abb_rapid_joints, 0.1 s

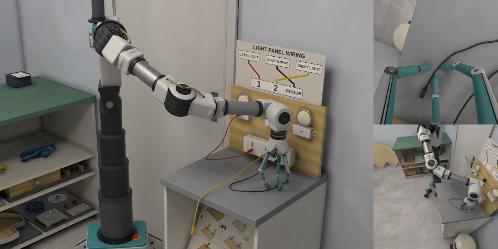R joints 54 44 -58 61 65 -82 -113, 633 -483 12, 0 0 -100, -56 83 0, 26, tips 0 -19 199, 17 10 200, -17 10 199. Torso joints 501. Base. Camera 101 -2185 927, 10 93 -35, 99 -11 0
MoveAbsJ [53.7,44.2,-57.7,60.6,65.2,-82.0,-112.8], vmax, fine, tool0;
g_MoveTo 26.2;
Set_thumb [0.0,-19.4,199.5];
Set_index [16.9,9.6,199.6];
Set_middle [-17.0,9.6,199.3];
Set_torso [500.5];
Set_base [0.0,0.0,0.0];

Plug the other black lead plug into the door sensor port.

MoveAbsJ [53.7,45.0,-57.4,63.1,65.3,-83.3,-111.5], vmax, fine, tool0;
g_MoveTo 26.4;
Set_thumb [0.0,-19.2,199.4];
Set_index [16.8,9.5,199.6];
Set_middle [-17.1,9.4,199.2];
Set_base [0.0,0.2,0.0];
